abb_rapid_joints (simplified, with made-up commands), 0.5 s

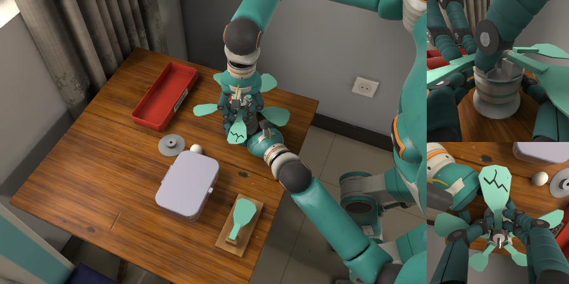R joints 101 61 -59 114 85 -96 78, 479 -130 735, 0 1 -100, 100 -5 0, 14, tips 0 -15 146, 12 16 146, -12 16 147. L joints 40 6 -33 106 -150 28 -113, 474 -168 678, 54 -83 -13, -84 -55 0, 69, tips 0 43 145, 12 -42 146, -12 -42 146. Torso joints 281. Base. Camera 460 447 1451, 9 -56 -82, -99 -9 -4
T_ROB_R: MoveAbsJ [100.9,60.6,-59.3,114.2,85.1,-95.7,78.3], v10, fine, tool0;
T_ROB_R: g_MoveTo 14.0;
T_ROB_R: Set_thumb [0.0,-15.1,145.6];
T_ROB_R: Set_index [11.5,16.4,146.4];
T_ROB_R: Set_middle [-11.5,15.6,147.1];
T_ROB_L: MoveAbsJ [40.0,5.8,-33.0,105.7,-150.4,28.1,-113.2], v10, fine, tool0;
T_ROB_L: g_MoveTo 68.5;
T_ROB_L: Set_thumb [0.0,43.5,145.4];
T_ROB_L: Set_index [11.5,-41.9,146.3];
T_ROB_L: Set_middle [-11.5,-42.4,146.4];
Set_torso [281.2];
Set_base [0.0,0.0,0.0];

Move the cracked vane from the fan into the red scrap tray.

T_ROB_R: MoveAbsJ [104.2,61.4,-57.1,113.4,88.9,-99.2,78.9], v80, fine, tool0;
T_ROB_R: g_MoveTo 0.0;
T_ROB_R: Set_thumb [0.0,-3.9,142.1];
T_ROB_R: Set_index [11.5,10.0,144.8];
T_ROB_R: Set_middle [-11.5,5.7,144.8];
T_ROB_L: MoveAbsJ [40.0,5.7,-33.0,105.7,-150.5,28.1,-113.3], v10, fine, tool0;
T_ROB_L: g_MoveTo 53.8;
T_ROB_L: Set_thumb [0.0,5.0,134.6];
T_ROB_L: Set_index [11.5,-10.3,139.6];
T_ROB_L: Set_middle [-11.5,-10.4,138.6];
Set_base [-0.1,0.0,0.0];
